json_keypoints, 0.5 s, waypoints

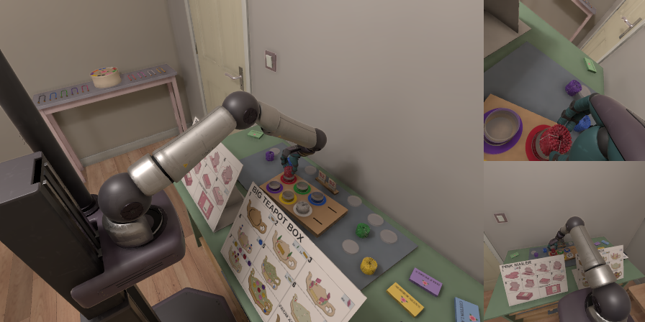R 670 138 92, -1 0 -100, 7 100 0, 36, tips 15 21 124, 23 72 126, 6 72 125, -10 42 56, -22 42 51. Base. Camera 113 -509 816, 36 70 -62, 86 -50 -7
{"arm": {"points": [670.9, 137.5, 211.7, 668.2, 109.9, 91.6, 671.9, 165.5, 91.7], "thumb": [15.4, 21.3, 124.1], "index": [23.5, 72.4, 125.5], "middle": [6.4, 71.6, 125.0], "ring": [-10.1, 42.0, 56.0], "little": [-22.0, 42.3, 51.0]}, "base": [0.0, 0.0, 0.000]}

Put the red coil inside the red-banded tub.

{"arm": {"points": [670.8, 137.4, 192.3, 668.6, 117.0, 72.3, 671.4, 158.1, 72.3], "thumb": [15.4, 24.3, 124.1], "index": [23.5, 70.4, 125.5], "middle": [6.4, 70.6, 124.9], "ring": [-10.2, 42.2, 55.9], "little": [-21.4, 41.8, 51.2]}, "base": [-0.1, 0.0, 0.000]}
